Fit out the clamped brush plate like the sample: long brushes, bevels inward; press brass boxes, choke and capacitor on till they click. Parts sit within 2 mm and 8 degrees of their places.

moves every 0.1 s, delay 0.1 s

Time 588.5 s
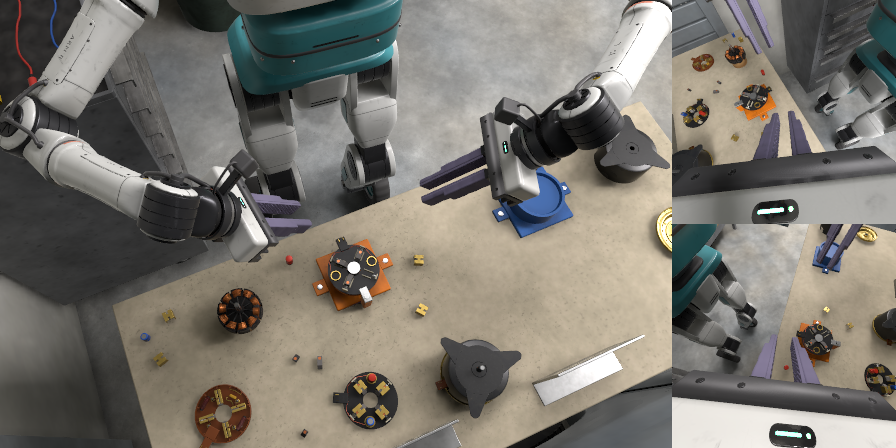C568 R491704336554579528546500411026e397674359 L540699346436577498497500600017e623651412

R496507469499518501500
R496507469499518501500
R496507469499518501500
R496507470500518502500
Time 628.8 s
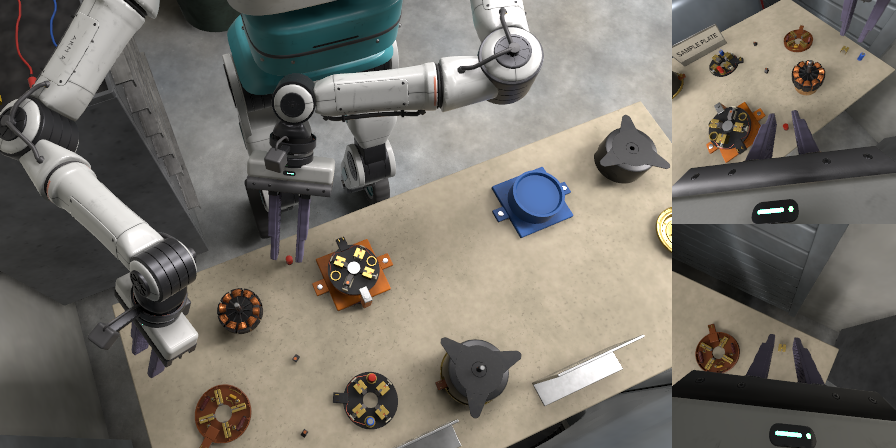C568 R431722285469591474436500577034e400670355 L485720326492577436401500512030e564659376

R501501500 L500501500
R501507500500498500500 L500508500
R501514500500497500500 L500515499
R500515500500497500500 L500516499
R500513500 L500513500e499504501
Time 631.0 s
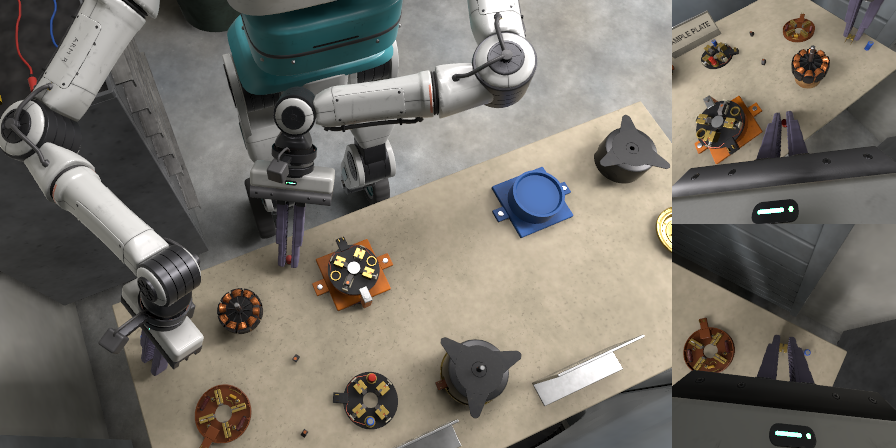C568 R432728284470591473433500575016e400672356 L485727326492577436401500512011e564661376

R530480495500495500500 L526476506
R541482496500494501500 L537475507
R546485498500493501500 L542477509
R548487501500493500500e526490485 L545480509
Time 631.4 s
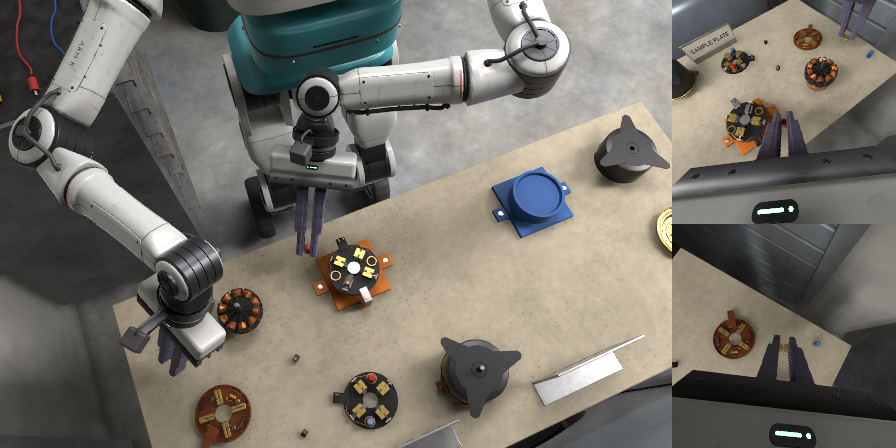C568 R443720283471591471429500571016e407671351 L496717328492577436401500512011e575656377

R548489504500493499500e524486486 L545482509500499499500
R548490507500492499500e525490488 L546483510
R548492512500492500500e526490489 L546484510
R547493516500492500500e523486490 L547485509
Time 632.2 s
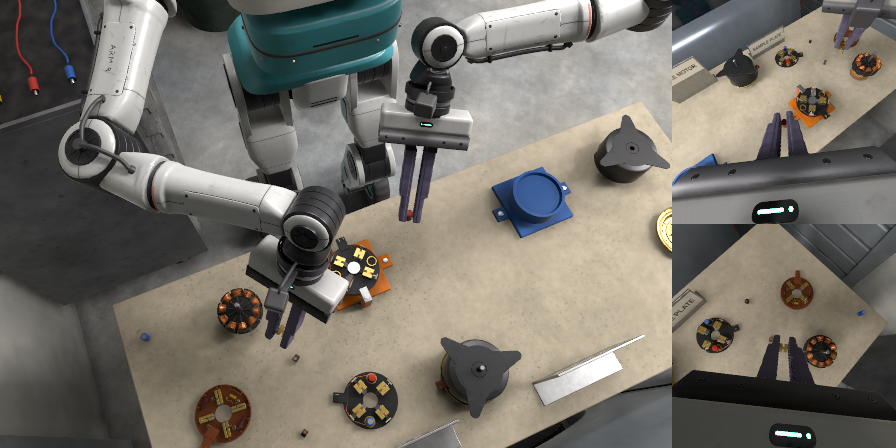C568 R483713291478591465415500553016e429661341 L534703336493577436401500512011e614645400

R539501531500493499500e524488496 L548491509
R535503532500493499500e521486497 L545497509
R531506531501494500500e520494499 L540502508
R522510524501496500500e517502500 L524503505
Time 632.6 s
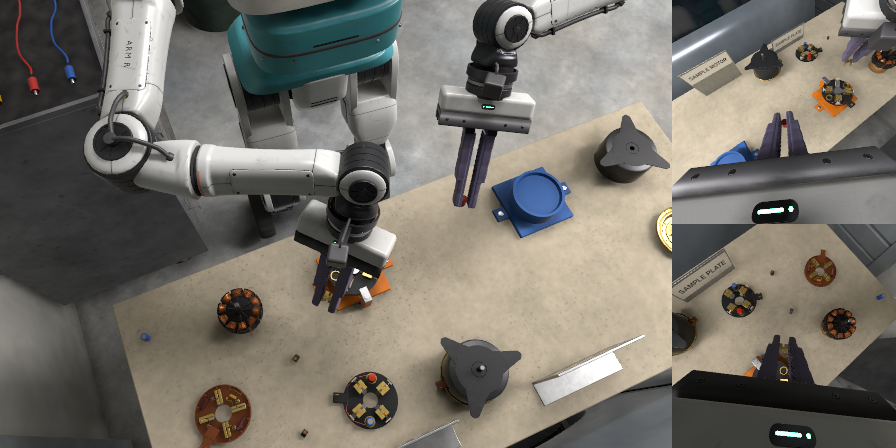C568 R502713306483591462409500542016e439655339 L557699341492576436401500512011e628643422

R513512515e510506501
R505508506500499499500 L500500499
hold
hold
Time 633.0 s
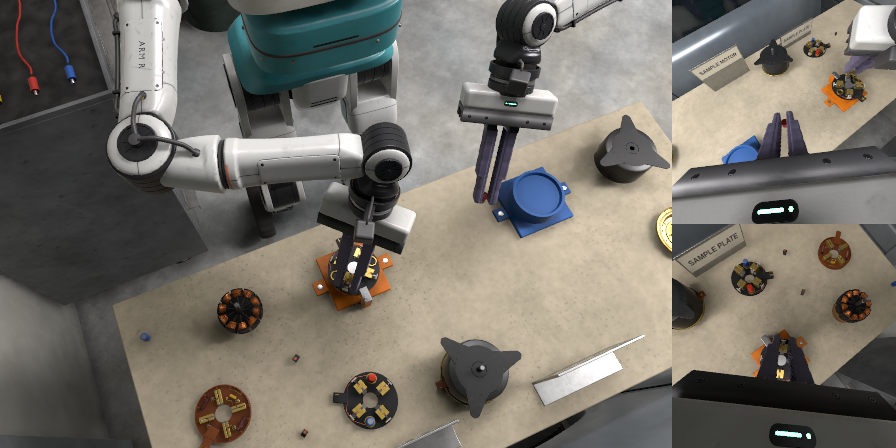C568 R509717314484591462408500539016e445657339 L563699342492577436401500512011e630644428

hold
R500503500
R500507500500500501500
R500508500
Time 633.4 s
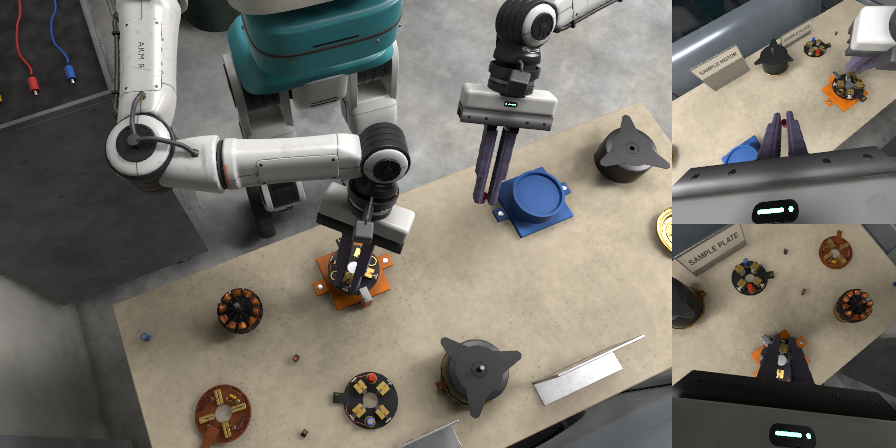C568 R509717314485591462408500538016e444657339 L563699342493577436401500512011e630644428

R500506500
R500505500
R500504499
hold
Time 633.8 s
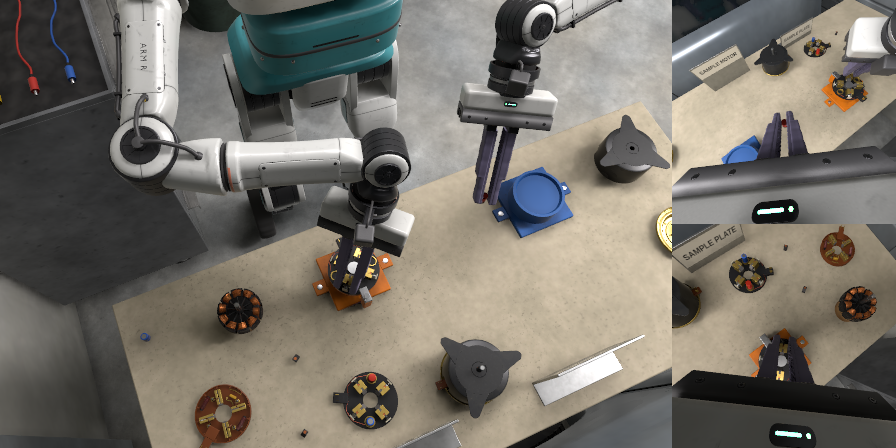C568 R509720314484591462408500538016e445659340 L563699342493577436401500512011e630644428

R500501500
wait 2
R500506501
R500510501
R501514502
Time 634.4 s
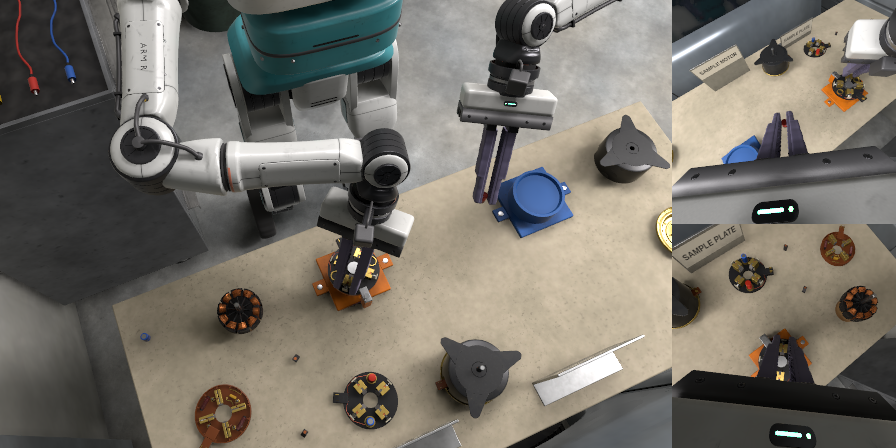C568 R509721314484591461408500538016e445659340 L563699343493577436401500512011e630644428

R501518502
hold
R501515502
hold
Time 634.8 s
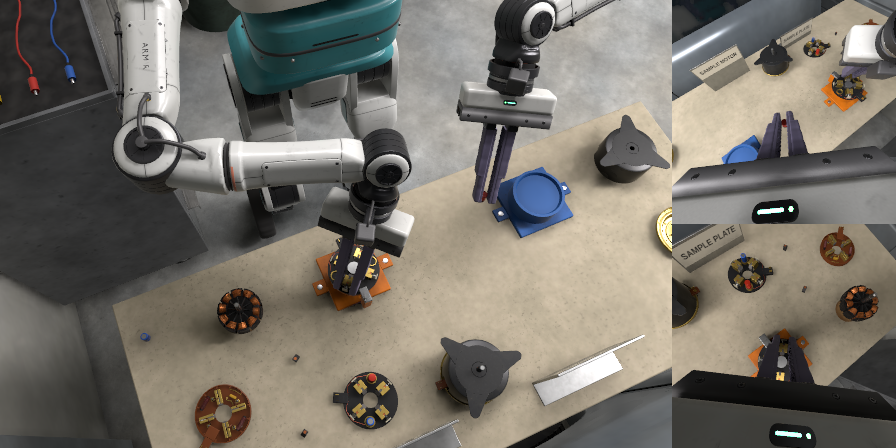C568 R509722314483590460408500539016e446659340 L563699343493576436401500512011e630644428

hold
R501509501
R500504501
R500501500
R500499500
R501498500501500499500 L500499500
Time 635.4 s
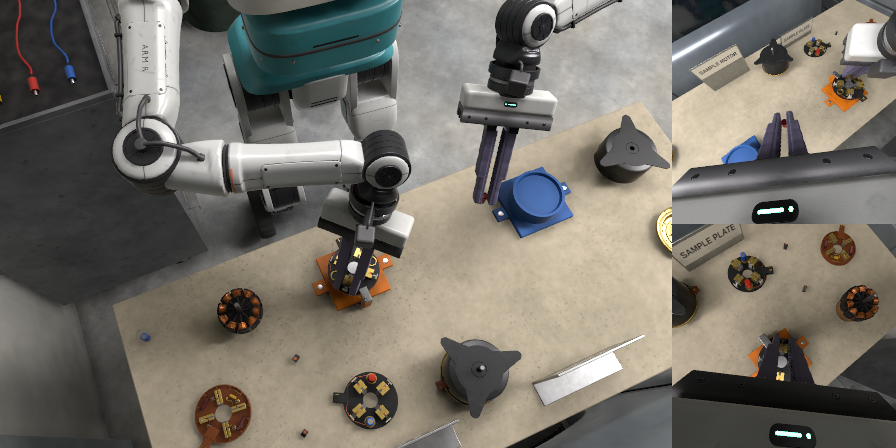C568 R509722314483591462408499538016e445659340 L563700342493577436401500512011e630644428

hold
hold
hold
R500498500500500499510
R500498500500500499508
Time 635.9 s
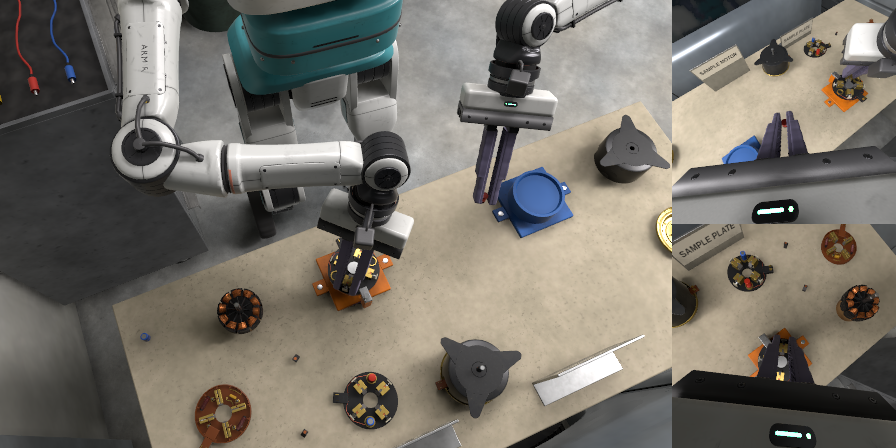C568 R509722314484591463408499538016e445659340 L563699342493577436401500512011e630644428

hold
hold
hold
hold
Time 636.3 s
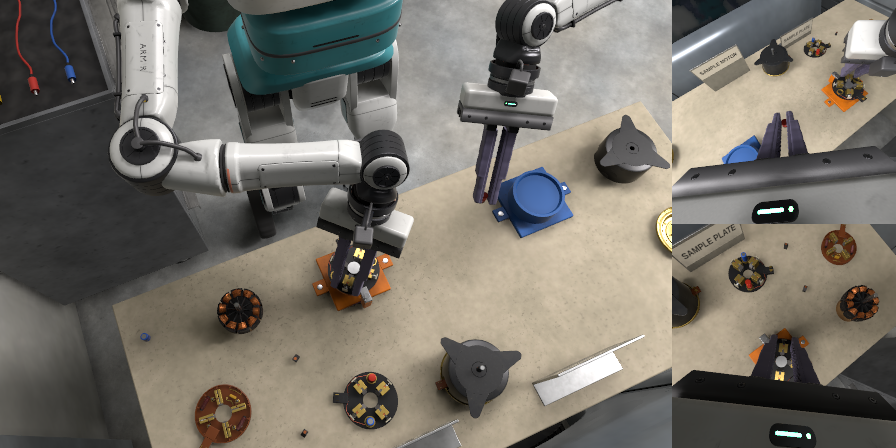C568 R509721314484591462408500538024e444659340 L563699342493577436401500512011e630644428

hold
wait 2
R500493500500500500506
R498485500 L498500499
R488477497499498501500 L489500495500496500500
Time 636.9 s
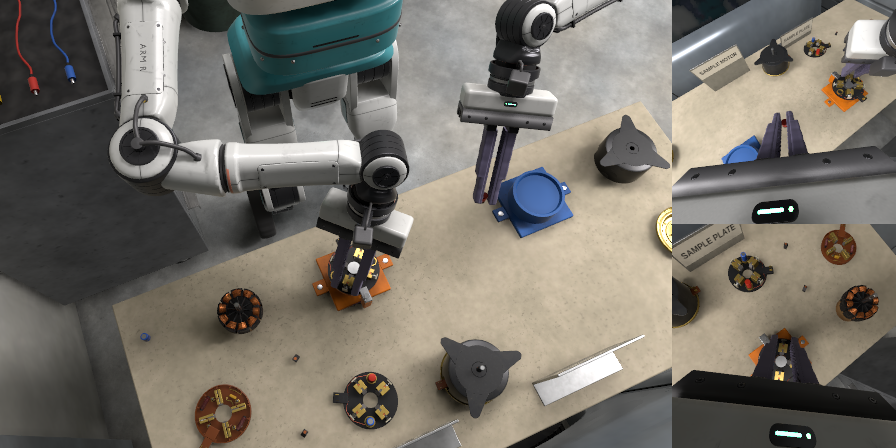C568 R509720314485591463408500538024e444659340 L563699342493577436401500512011e630644428

R476474493498495501500e475479498 L478500490500492500500
R464478490497493501500e459476500 L467503485500489499500
R455485489496492502500e452483504 L460506482500486499500
R451491488496491502500e446491510 L458509481500485500500e452504438
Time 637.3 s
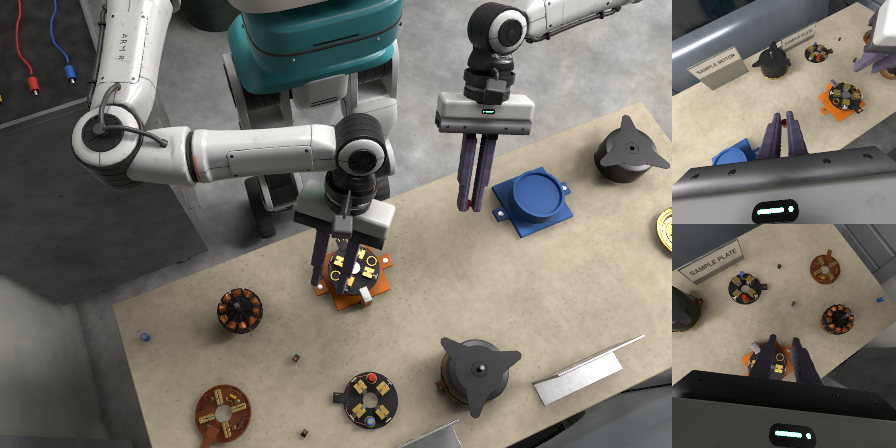C568 R499710311486590458405500532030e433650339 L555700338499577436400500501011e623644413

R451494487496491501500e444494515 L458510481500486500500e449505446
R451497487495491501500 L459513483500486500500e446508454
R451500487495491501500 L460515483499487500500
R451501488496491501500 L462518484499488500500
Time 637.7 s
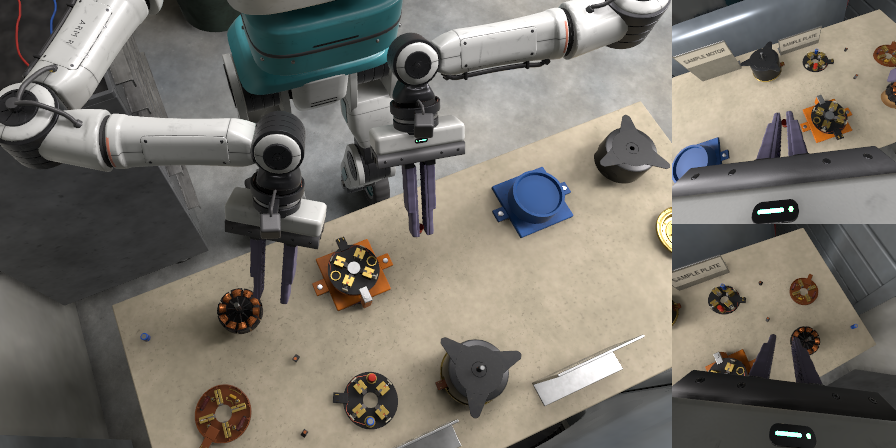C568 R478707306491586450402500518030e409648346 L536705330514577438402501478011e600646388

R451503488496491501500 L466521486499489501500
R451505488495491501500 L477521491500493501500
R452506488495491501500 L488517495500497500500
R453509488495491500500 L495510498
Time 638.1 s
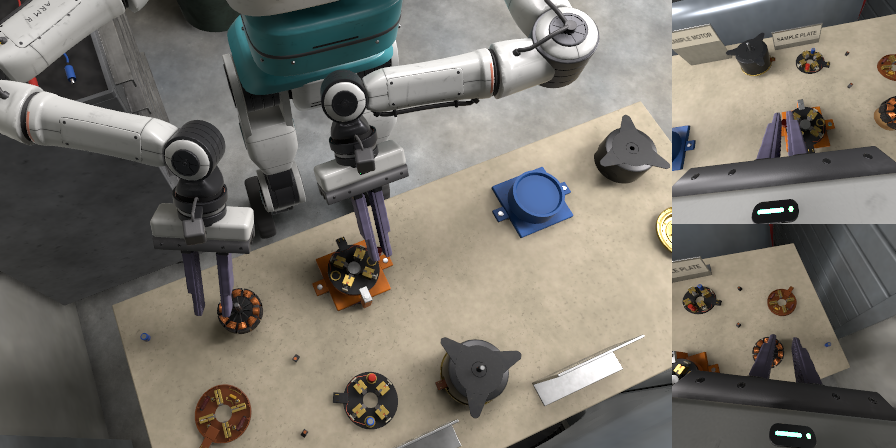C568 R456708300498583444400500504030e386649362 L522713324524577441407501463011e579653378

R453511488495492500500 L499504500500500501500
R455515489496492500500 L500500500500500501500
R460518490496493500500
R472519493497495500500 L500500500
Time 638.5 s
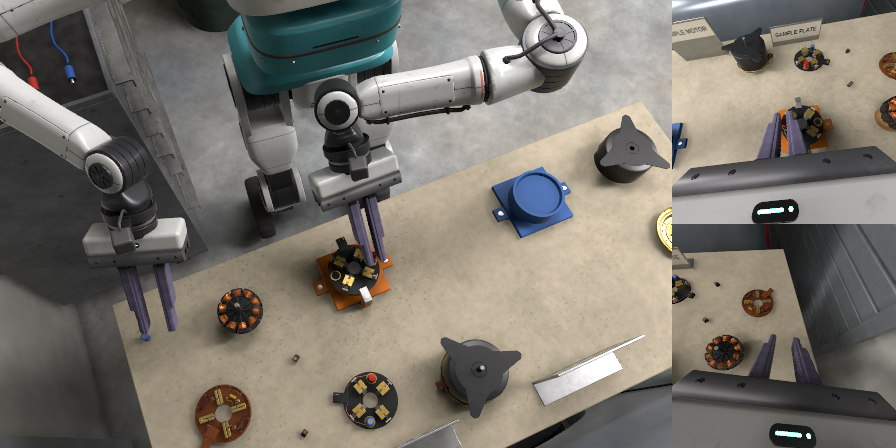C568 R435713295505578438400500491030e372649381 L521716323524577441408500462011e578655378

R485518496499497499500
R494510498
hold
hold
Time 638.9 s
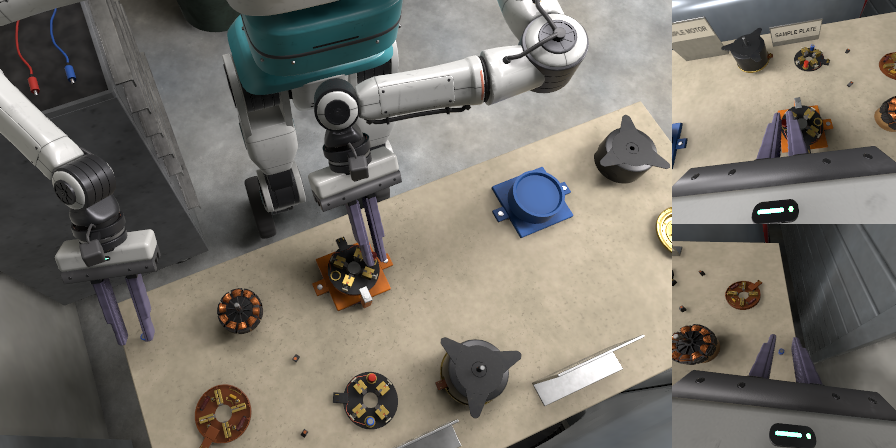C568 R427720293510577437401500485030e369648387 L521716323525577441408500462011e578655378

R501500500
R501502500
R501508500 L500504500
R501515500 L500507500
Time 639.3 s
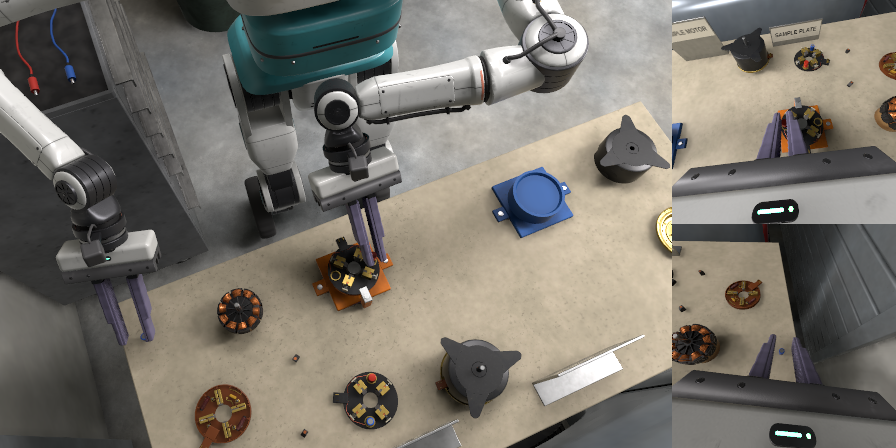C568 R427721293509577437401500486030e369649387 L521716323525577441408500462011e578655378

R501516500 L500507499
R500513501 L500506499
R499509501499500500500 L500505500
R500506500 L500504501
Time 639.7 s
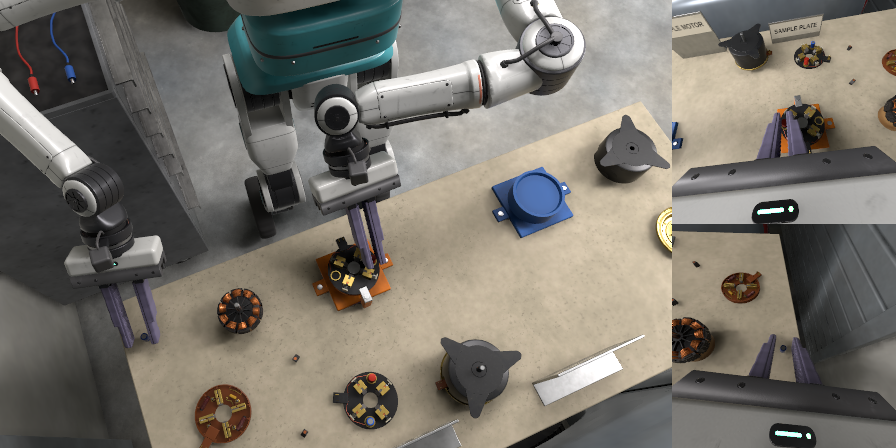C568 R427727293509577437401500486030e370650385 L521719323525577441408500462011e578656378

R500503500
R500501500 L500501500
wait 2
L500504500
L500507501
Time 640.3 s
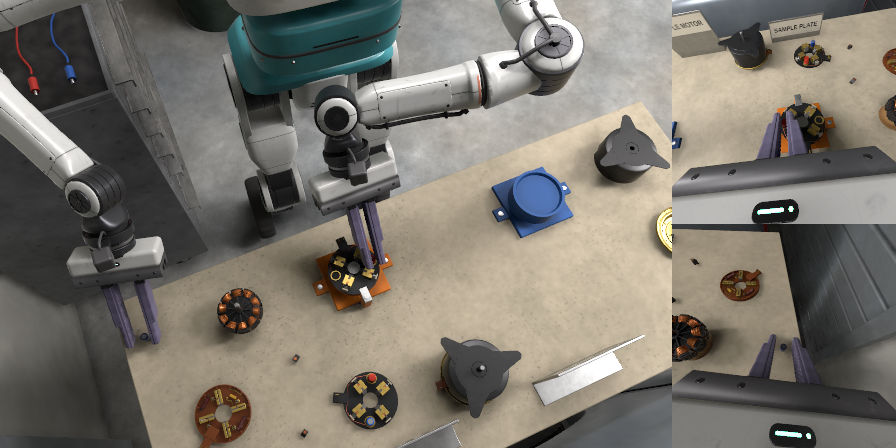C568 R427728293509576436401500486030e370650385 L521719323525577440408500462011e577657378

L500510502
L499513502
hold
hold
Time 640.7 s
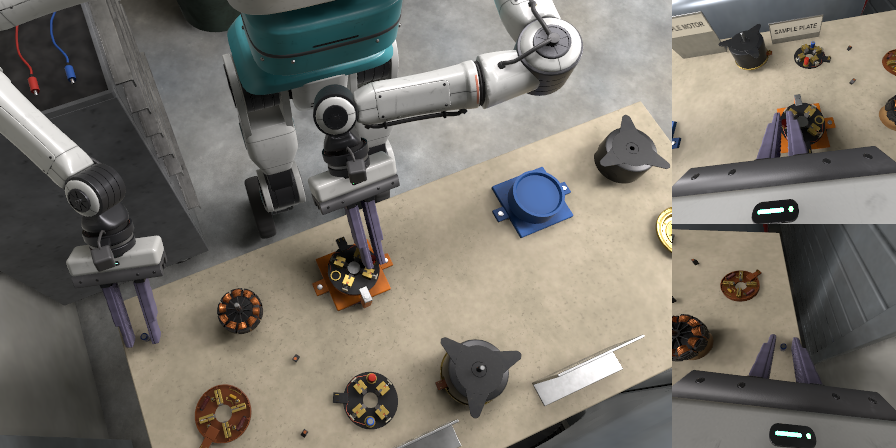C568 R427728293509576436401500486030e370650385 L521720323525575439408500462011e577657378

hold
L500507501
L500503500
L500501500
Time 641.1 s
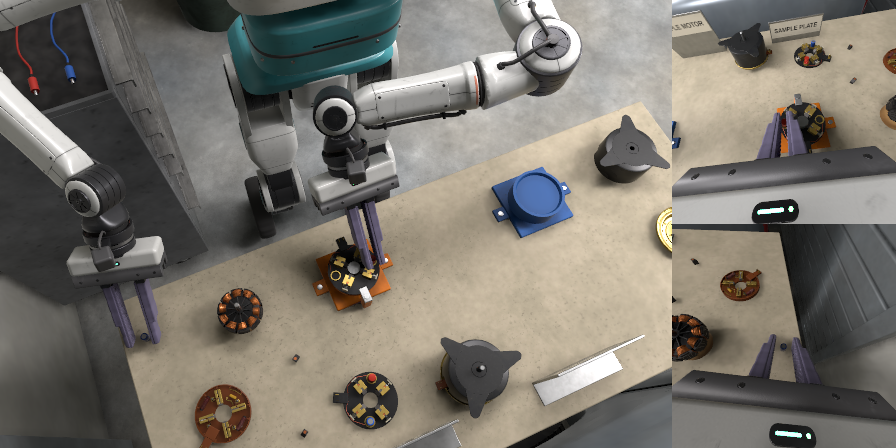C568 R427728293509576436401500486030e370650385 L521720323525576440408500462010e577657378

L500499500
L500498500
hold
hold
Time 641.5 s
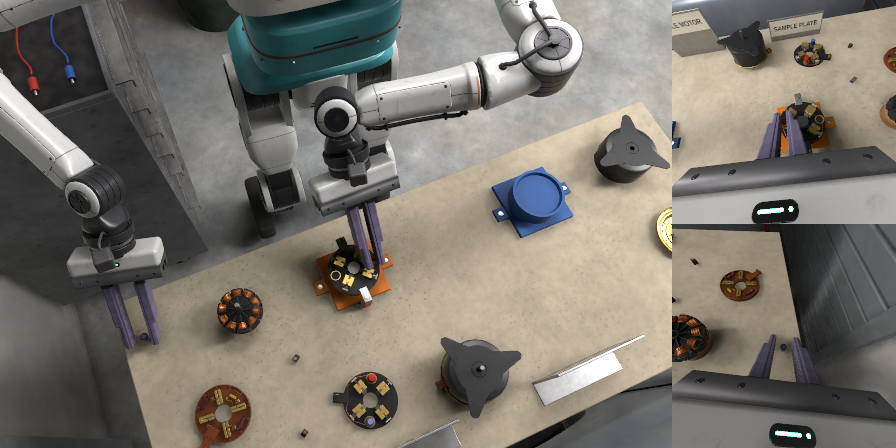C568 R427728293509576436401500486030e370650385 L521720323525577441408500462011e577657378

R500500500500500500470 L500498500500500500510
L500498500500500500508
hold
hold
hold
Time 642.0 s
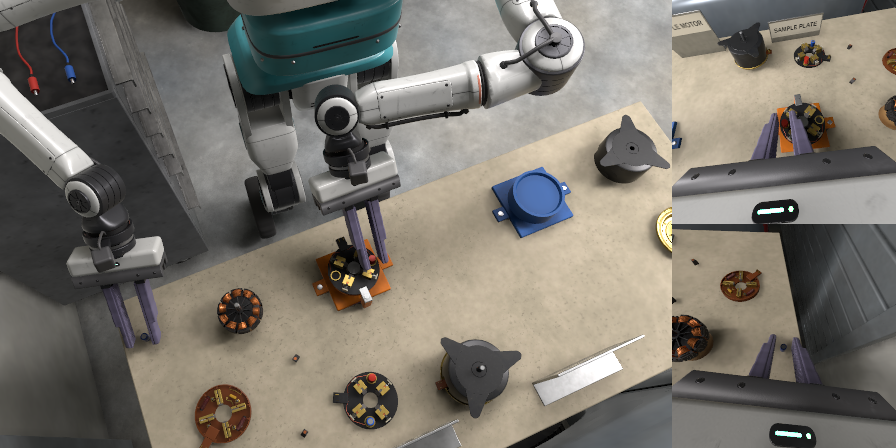C568 R427728293509576436401500486020e370650385 L521719323524577440407500462020e578657378

hold
hold
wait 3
R500493500 L500494500
R502483501 L502486500
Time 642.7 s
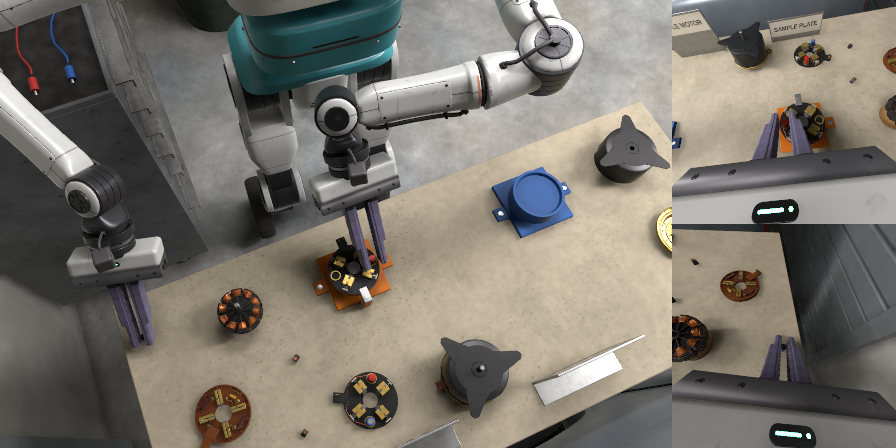C568 R427728293509576436401500486010e370650385 L521720323524577441408500462019e578657378

R509472503500499500500 L510478503
R518464505 L520473506
R530464508500498501500 L531474509e529483510
R539468511500496501500 L538477511e536484515
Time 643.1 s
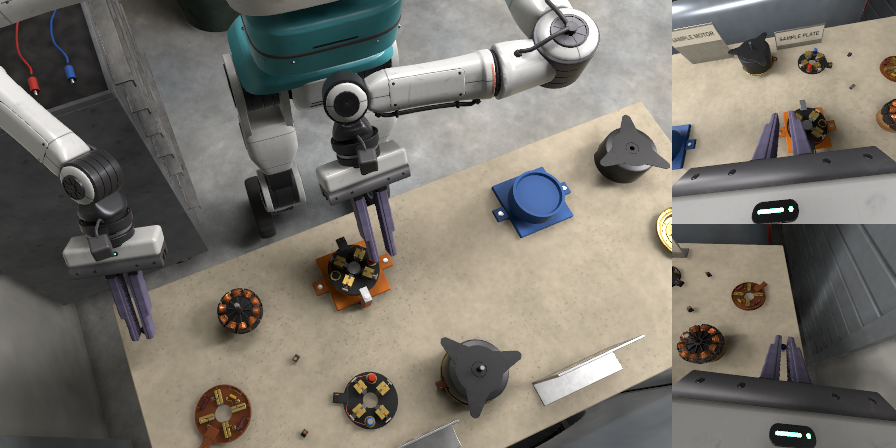C568 R431717294510576436401500485010e370649386 L526711325524577441407500462019e583652379

R544473513500496500500 L542482513e539485519
R547478514500496499500 L544484513
R549483514500495500500e518499469 L545486514
R550487515501495500500e524496465 L545488514
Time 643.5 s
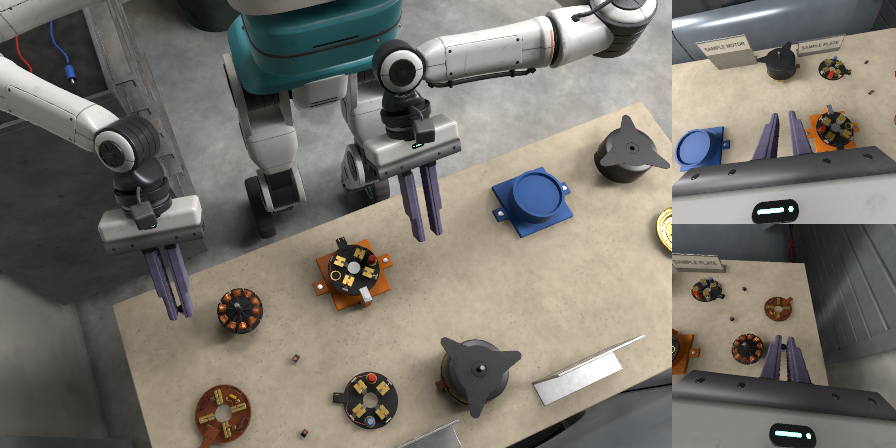C568 R450704300513576437402500479010e374649377 L544702330524577440407500462019e600646388

R551491515500496500500 L545491514
R551495516500495500500 L545494513
R552498516500495500500 L542500512
R552501515500495499500e540501467 L537505511
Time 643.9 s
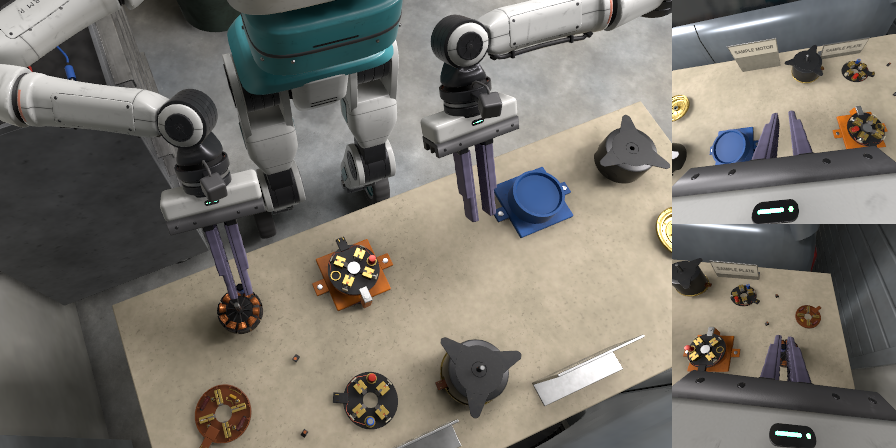C568 R472700307518576438404499472010e386648361 L564698336524577441407500462019e617644404

R551507515500495499500 L522506507
R549513515500495500500
R543523513500496500500
R536529511500497500500
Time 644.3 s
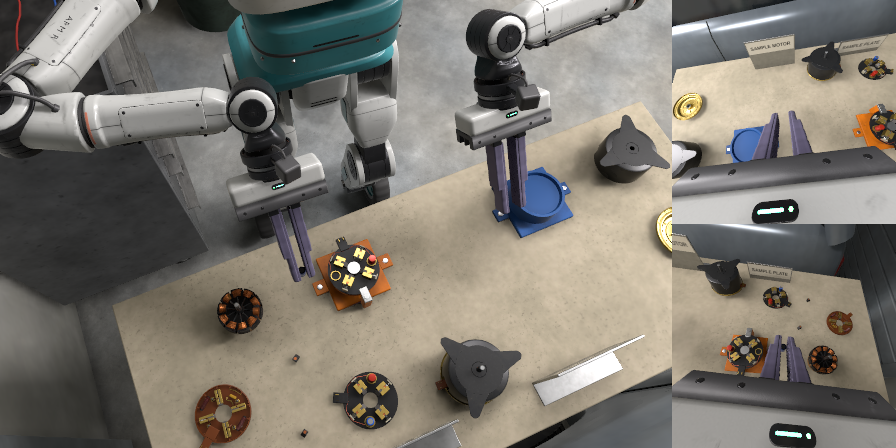C568 R495703314522576439406499465010e405651348 L574699340524577441407500462019e624645414

R523528507500498499500e521514493
R510523503
R502514501 L500499500
hold
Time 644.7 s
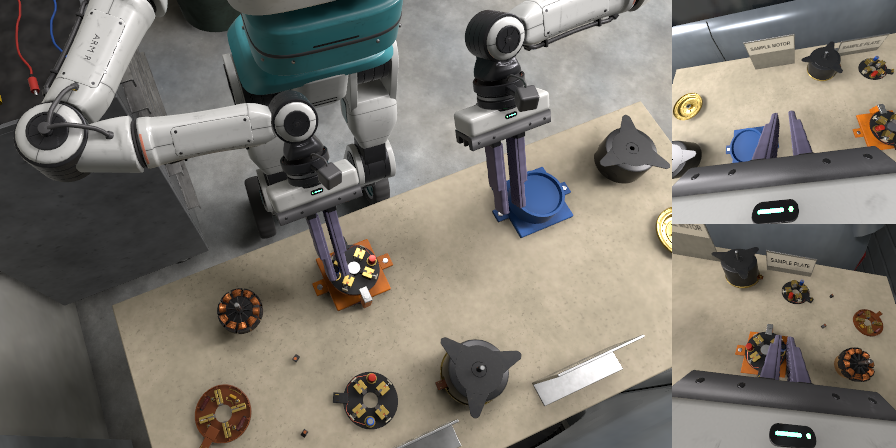C568 R506715317524576440407500462010e416657344 L574699340524577441408500462019e624645414

hold
hold
R500503500500499500500
R500506500
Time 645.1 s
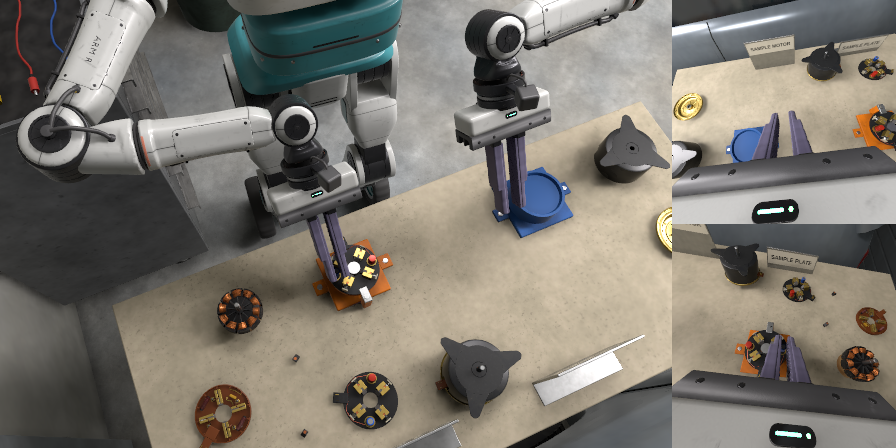C568 R506716317525576440408500462010e416658344 L574699340524577441408500462019e624645414

R500507500
R500506500
R500505500
R500504500
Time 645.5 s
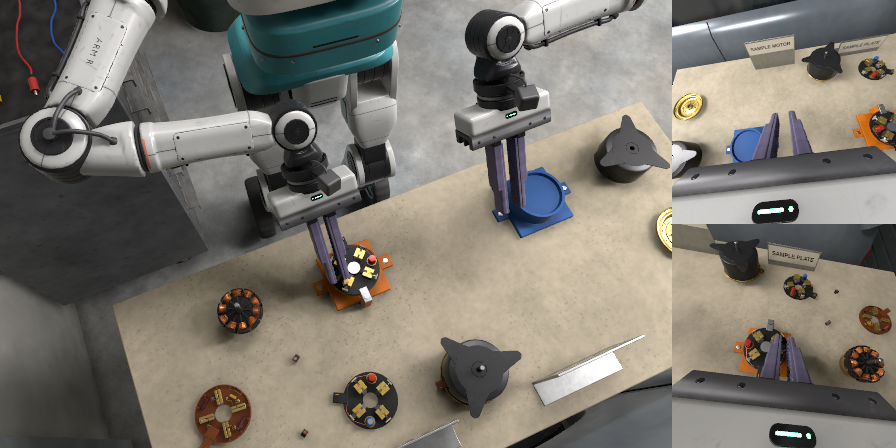C568 R506718317525576441408500461010e416659344 L574699340524577441408500462019e624645414

hold
R500501500
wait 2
R500504501
R500507501
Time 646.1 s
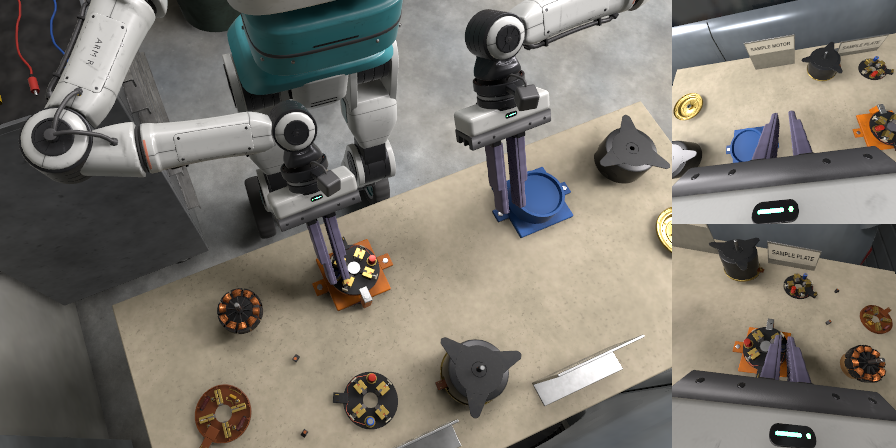C568 R506719317525576440408500461010e416660344 L574699340524577441408500462019e624645414

R499510501
R499512502
R499513502
hold
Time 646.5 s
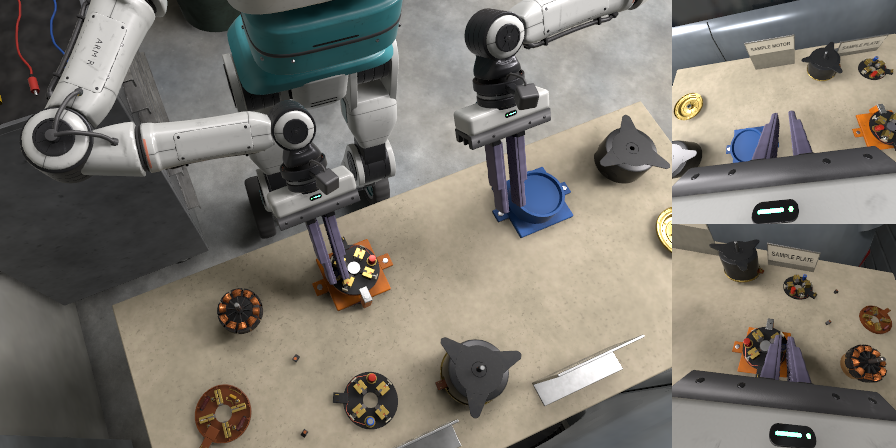C568 R506720317525575439408500461010e415661345 L574699340524577441408500462019e624645414

hold
hold
R500507501
R500503501
R500500500
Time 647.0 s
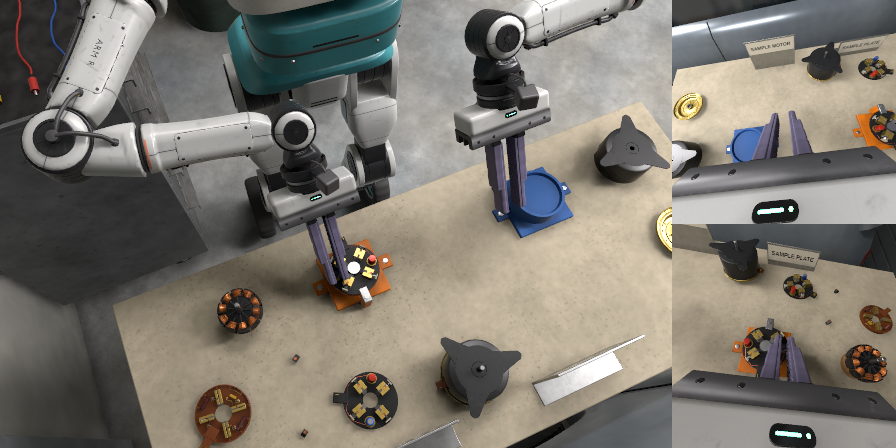C568 R506720317525575439408500461010e415661344 L574699340524577441408500462019e624645414

R500498500
hold
hold
R501497500500500500510
R501497500500500500508
